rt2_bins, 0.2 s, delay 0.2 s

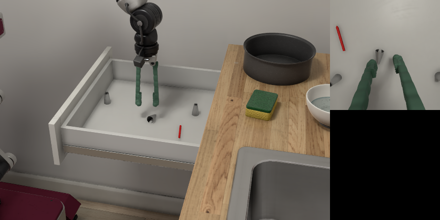R 670 69 826, 1 -5 -100, -98 -17 0, 34. Camera 1005 -1171 1613, -19 82 -54, 97 22 0

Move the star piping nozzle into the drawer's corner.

0 131 126 129 131 127 100 154
